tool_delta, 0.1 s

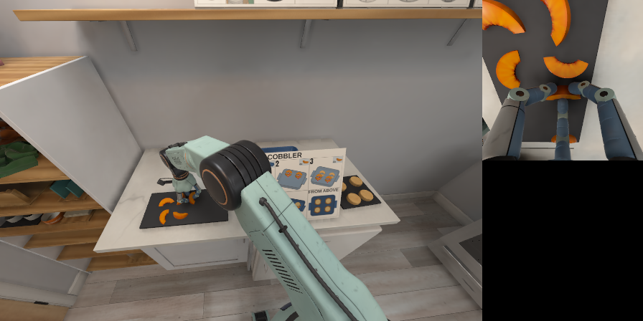R -235 627 418, -1 100 0, 39 0 92, 22, tips 0 -19 146, 17 10 146, -16 9 146. Base. Camera 656, 0 69 72, 100 0 0

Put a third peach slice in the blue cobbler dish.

R500500500500500500497t500501500i499499499m501500500 B500500500
